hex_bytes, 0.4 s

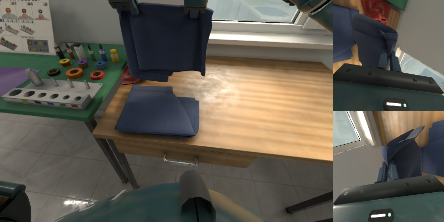R 78 93 478, 13 70 71, -10 72 -69, 8. L -92 88 501, 11 70 71, 10 -72 69, 9. Base. Head 9 46. Camera 1192, 0 72 70, 100 0 0

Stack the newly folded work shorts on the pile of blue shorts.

800800800800800800F2C800800800800800800F547B386F81C800800
